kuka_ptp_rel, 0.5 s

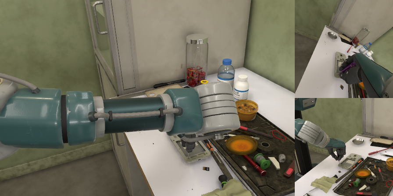R joints 82 54 -92 50 137 -73 -83, 614 -349 57, 1 14 -99, 38 92 13, 0, tips 15 40 124, 24 56 126, 6 51 124, -10 41 61, -21 40 55. Torso joints 583. Camera 398 -757 447, 26 83 -49, 94 -33 -8

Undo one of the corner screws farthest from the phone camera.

PTP_REL {A1 0.84, A2 3.07, A3 0.03, A4 5.68, A5 -1.19, A6 4.91, A7 6.16}
